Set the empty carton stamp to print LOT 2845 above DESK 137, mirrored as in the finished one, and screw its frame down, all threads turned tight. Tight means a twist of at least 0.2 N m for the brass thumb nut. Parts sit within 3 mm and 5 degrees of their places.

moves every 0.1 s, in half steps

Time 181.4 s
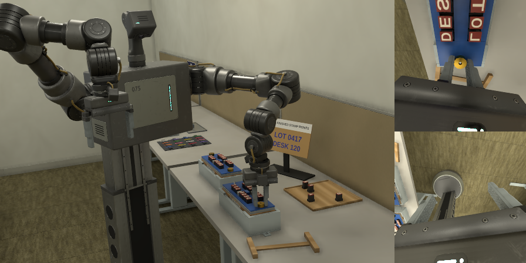C515 R439586549500600500421500439110e377505560 L547667610500600500600500503024e579573655

Re500500498 L500500502500620500500e495476491
L500500502500628500500
L500500502500630500500
L500500502500630500500e493476491
L500500502500630500500
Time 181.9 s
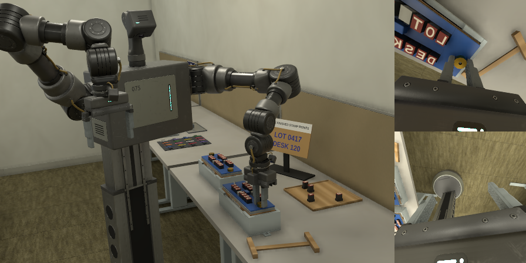C515 R439586549500600500421500439110e377505560 L547667610500600500552500415024e578568654

L500500502500630500500
L500500500500630500500
L500500500500630500500e491472489
L500500500500628500500
L500500500500630500500
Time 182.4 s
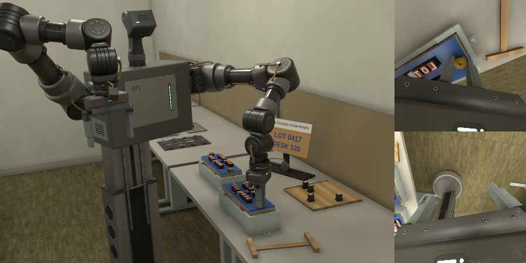C515 R439585549500600500421500439110e377505560 L547667610500600500448500414024e575562651

L500500500500630500500
L500500500498630500500e496494498
L500500500498632500500
L500500500500630500500e500502500
L500500500500630500500
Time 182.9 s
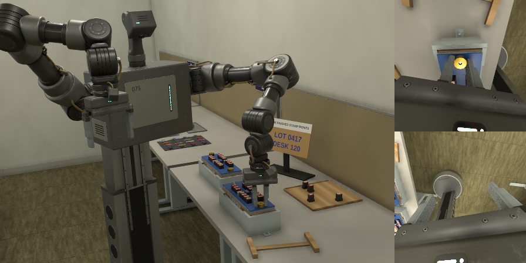C515 R439586549500600500421500439110e377505560 L547667610500600500400500507024e574559650

L500500500500628500500e500500500
L500500500500632500500e500504500
L500500500500630500500
L500500500500630500500e506504505
L500500500500630500500
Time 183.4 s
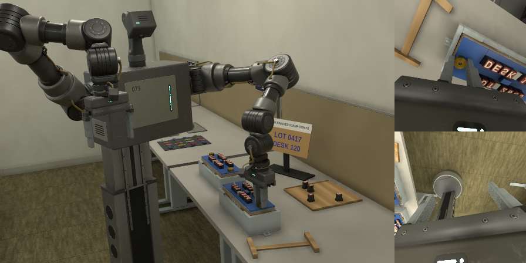C515 R439585549500600500421500439110e377505560 L547667610500600500460500592024e574560650

L500500500500630500500
L500500500500628500500
L500500502500590500500
L500500502500542500500
hold
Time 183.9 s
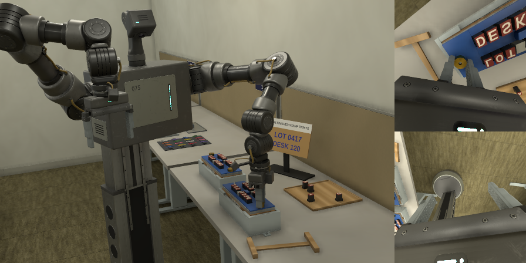C515 R439586549500600500421500439110e377505560 L547667610500600500542500591024e573557649

hold
L500500502500500500510
hold
hold
L500500500
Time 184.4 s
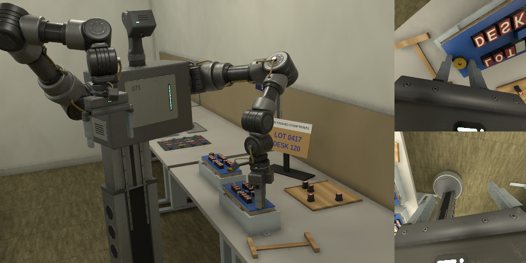C515 R439586549500600500421500439110e377505560 L547667610500600500542500591034e573557649

L500500500500496500500
L500500498500460500500
L500500500500414500500
L500500500500382500500
L500500500500372500500e509520509
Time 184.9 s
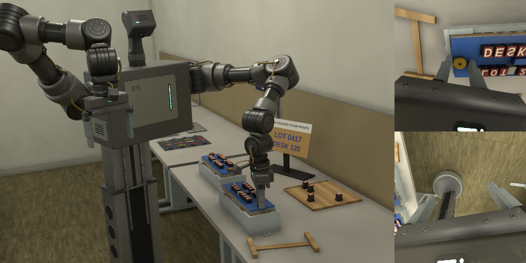C515 R439586549500600500421500439110e377505560 L547667610500600500485500599034e574560650

L500500500500372500500
L500500500500372500500
L500500500500372500500
L500500500500370500500
L500500500500372500500e509518509
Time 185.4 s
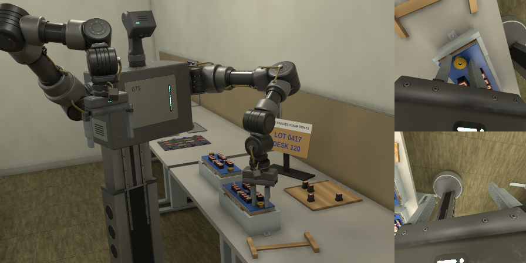C515 R439586549500600500421500439110e377506560 L547667610500600500406500533034e577566653

L500500500500370500500
L500500500500370500500
L500500502500370500500
L500500500500370498500
L500500500500370498500e502514504
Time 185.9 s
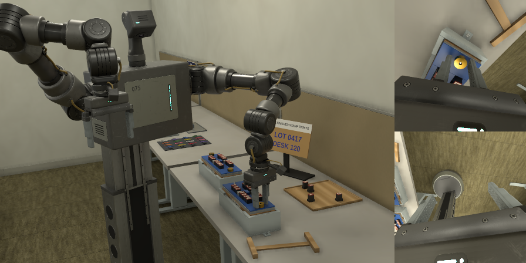C515 R439586549500600500421500439110e377505560 L547667610500600500427500432034e578571655

L500500500500370500500
L500500500500372500500e500502500
L500502502500370500500e500498500
L500498500500370500500
L500498500500370500500e500496500
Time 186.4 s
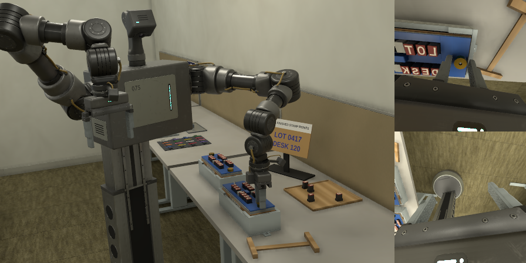C515 R439586549500600500421500439110e377505560 L547667610500600500527500404034e578573655

L500500500500372500500
L498500500500370500500e500506500
L498500502500370502500e500496498
L500498500500370500500
L502498500500376500500e500504500
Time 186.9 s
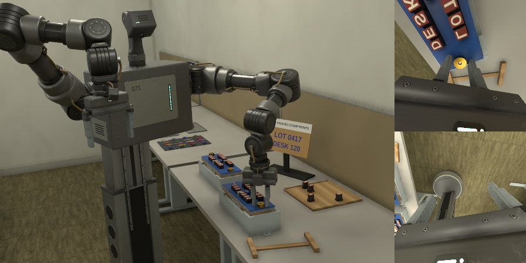C515 R439585549500600500421500439110e377505560 L547667610500600500598500479034e578572655

L500502500500410500500
L500500500500456500500
hold
hold
L500500500500500500482
hold
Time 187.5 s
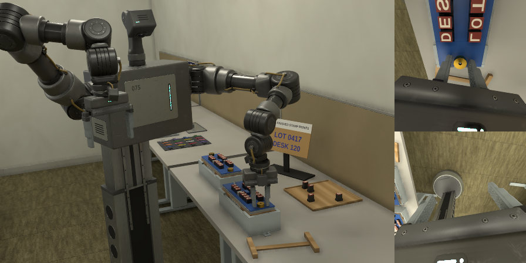C515 R439586549500600500421500439110e377505560 L547667610500600500600500509034e578574655

hold
hold
L500500500500504500500
L500500500500540500500
L500500500500586500500
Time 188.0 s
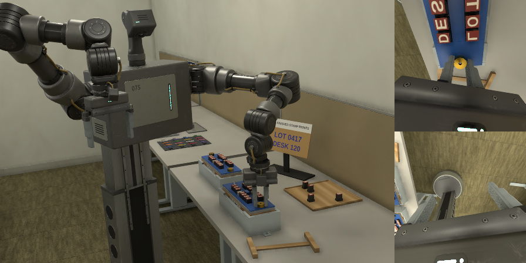C515 R439586549500600500421500439110e377505560 L547667610500600500600500493024e578574655

L500500500500618500500e497480494
L500500500500628500500
L500500500500630500500
L500500500500628500500e497478494
L500500500500630500500
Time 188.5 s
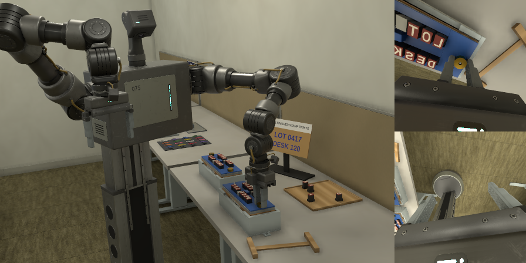C515 R439586549500600500421500439110e377505560 L547667610500600500541500409024e578569654

L500500502500628500500e493474491
L500500502500630500500
L500500500500630500500
L500500500500630500500e487476487
L500500500500628500500
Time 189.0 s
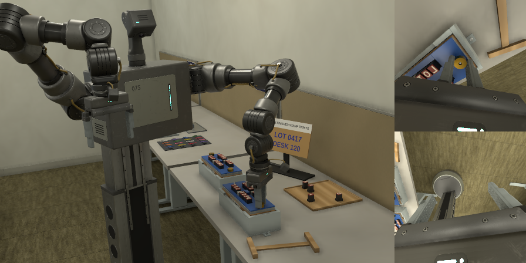C515 R439586549500600500421500439110e377505560 L547667610500600500438500421024e576563652

L500500500500630500500
L500500502500628500500
L500500502500628500500e494494495
L500500502500628500500
L500500500500630500500e500504500
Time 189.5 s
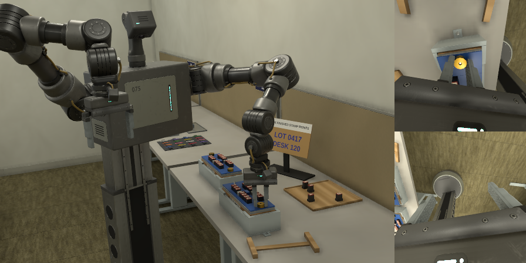C515 R439586549500600500421500439110e377506560 L547667610500600500402500518024e574560650

L500500500500630500500
L500500500500628500500e504504502
L500500500500630500500e504502502
L500500500500628500500
L500500500500628500500e500500500
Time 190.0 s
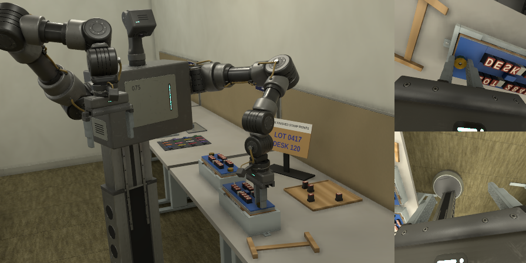C515 R439586549500600500421500439110e377505560 L547667610500600500470500595024e574560650

L500500500500628500500
L500500500500628500500
L500500502500590500500
L500500502500542500500
hold
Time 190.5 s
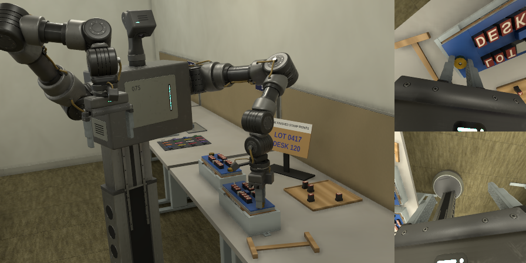C515 R439586549500600500421500439110e377505560 L547667610500600500542500591024e573558649

hold
hold
L500500500500500500510
hold
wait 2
L500500500500482500500
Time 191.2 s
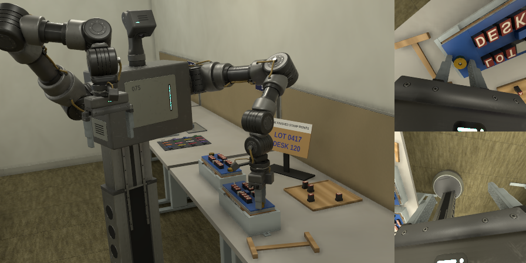C515 R439586549500600500421500439110e377505560 L547667610500600500542500591034e573558649

L500500500500438500500
L500500500500396500500
L500500500500374500500
L500500500500370500500
L500500500500370500500
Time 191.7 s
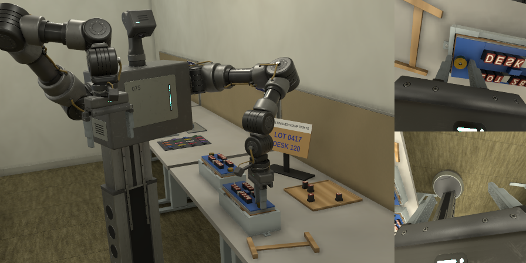C515 R439586549500600500421500439110e377505560 L547667610500600500464500593034e575563651

L500500502500370500500e507520509
L500500502500370500500
L500498500500370498500
L500500500500370498500
L500500500500372500500
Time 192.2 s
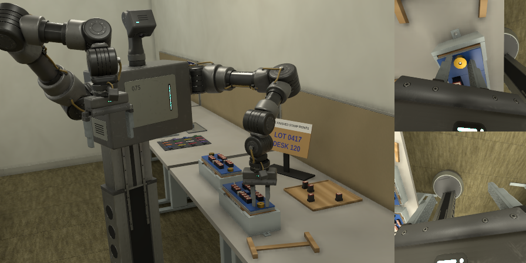C515 R439586549500600500421500439110e377505560 L547667610500600500401500511034e577568653

Re500500502 L500500500500370500500e505520509
L500500500500370500500
L500500500500370500500
L500500502500370500500e505518509
L500500500500370500500e498496496
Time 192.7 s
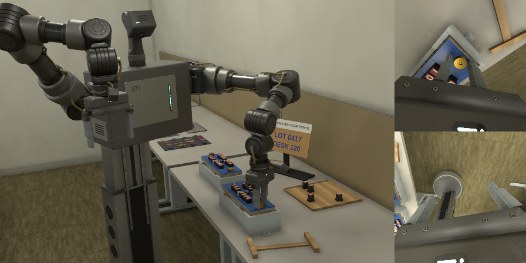C515 R439586549500600500421500439110e377505560 L547667610500600500445500416034e579574656

L500500500500372498500
L498498498500370500500e498502496
L498502502500370500500e500500500
L500498500500370500500
L500498500500370500500e500500500
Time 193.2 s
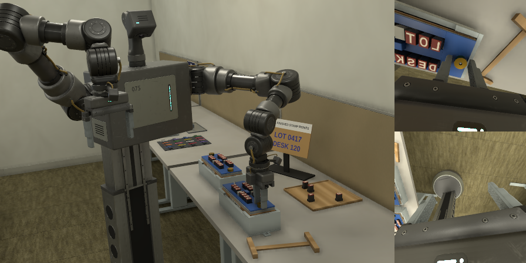C515 R439585549500600500421500439110e377505560 L547667610500600500548500412034e578573655

L500502502500370500500e498500496
L500500500500372500500
L500498500500372500500e500498500
L500500500500388500500e498490498
L500500500500432500500
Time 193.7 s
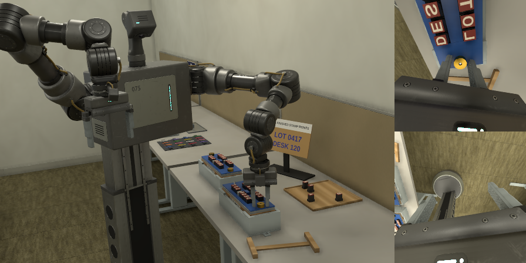C515 R439585549500600500421500439110e377505560 L547667610500600500600500499034e578573655

hold
hold
hold
L500498500500500500480
hold
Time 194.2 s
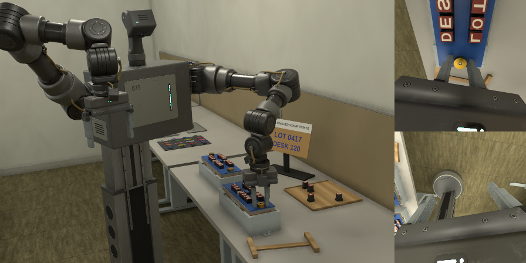C515 R439586549500600500421500439110e377505560 L547667610500600500599500511025e578572655

hold
hold
L500500500500504500500
L500500500500536500500
L500500500500578500500
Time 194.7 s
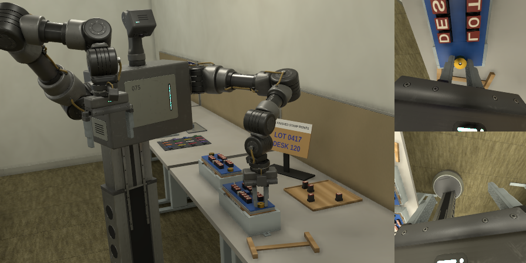C515 R439586549500600500421500439110e377505560 L547667610500600500600500496024e578572655

L500500500500606500500e497482494
L500500500500614500500
L500500500500616500500
L500500500500616500500e493476491
L500500500500614500500
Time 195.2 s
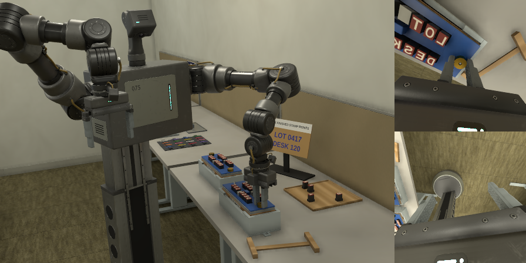C515 R439585549500600500421500439110e377505560 L547667610500600500554500416024e577568653

L500500500500614500500
L500500500500616500500
L500500500500618500500e489476489
L500500502500616500500
L500500502500616500500
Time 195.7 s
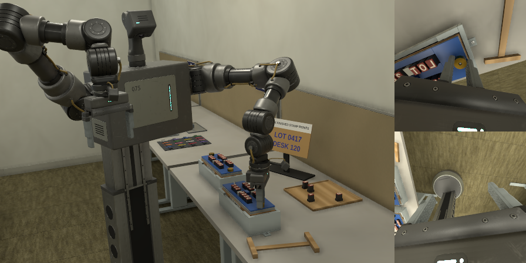C515 R439586549500600500421500439110e377505560 L547667610500600500460500408024e575562651

L500500502500616500500
L500500502500616500500e493492493
L500500502500616500500
L500500502500614500500e498494498
L500500502500612500500e504506502
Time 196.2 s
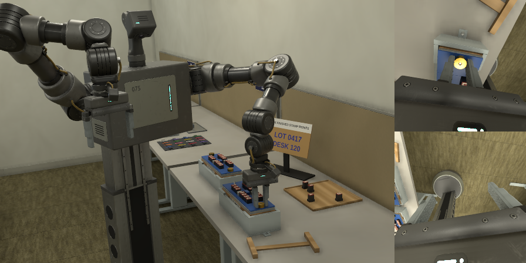C515 R439585549500600500421500439110e377505560 L547667610500600500402500481024e574559650

L500500502500604500500
L500500502500594500500
L500500502500584500500e502504502
L500500502500574500500
L500500500500566500500
